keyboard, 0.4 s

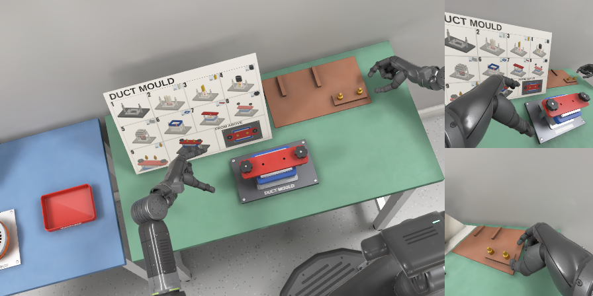R 297 1579 762, -74 64 -19, -28 -3 96, 23, tips 15 20 124, 15 73 125, 6 44 74, -10 40 66, -21 39 59. L -189 1499 480, 72 67 18, 24 0 -97, 96, tips 15 11 123, 24 -102 125, 6 -105 125, -10 -40 66, -21 -39 59. Base. Camera 1641, -9 94 34, 100 10 0

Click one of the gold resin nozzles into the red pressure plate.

R> a23 f20 s7 x9 thumb 0 6 0 index 0 -7 0 L> x1
